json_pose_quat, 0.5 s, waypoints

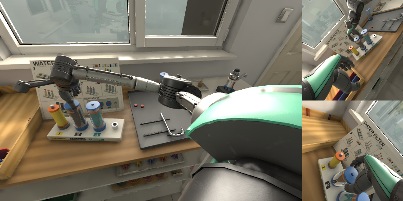R 591 -126 172, 0 -1 -100, 99 -11 0, 57, tips 15 10 125, 24 81 125, 6 82 125, -10 42 56, -22 42 51. L 496 154 261, -1 0 -100, -58 81 0, 50, tips 15 -14 124, 21 -79 125, 4 -79 125, -12 -80 122, -27 -82 109. Base. Head -45 37. Camera 93 -63 541, 52 -57 -64, -71 -70 5
{"right": {"position": [0.591, -0.126, 0.172], "rotation": [0.003, 0.745, 0.668, -0.002], "gripper": 0.057, "thumb": [0.015, 0.010, 0.125], "index": [0.024, 0.081, 0.125], "middle": [0.006, 0.082, 0.125], "ring": [-0.010, 0.042, 0.056], "little": [-0.022, 0.042, 0.051]}, "left": {"position": [0.496, 0.154, 0.261], "rotation": [0.006, 0.305, -0.952, 0.001], "gripper": 0.050, "thumb": [0.015, -0.014, 0.124], "index": [0.021, -0.079, 0.125], "middle": [0.004, -0.079, 0.125], "ring": [-0.012, -0.080, 0.122], "little": [-0.027, -0.082, 0.109]}, "base": [0.000, 0.000, 0.000], "head": [-0.792, 0.643]}

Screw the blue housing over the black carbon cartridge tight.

{"right": {"position": [0.591, -0.125, 0.174], "rotation": [0.003, 0.288, 0.957, -0.002], "gripper": 0.060, "thumb": [0.015, 0.009, 0.125], "index": [0.023, 0.085, 0.125], "middle": [0.006, 0.084, 0.126], "ring": [-0.010, 0.041, 0.065], "little": [-0.021, 0.040, 0.057]}, "left": {"middle": [0.004, -0.080, 0.125]}}
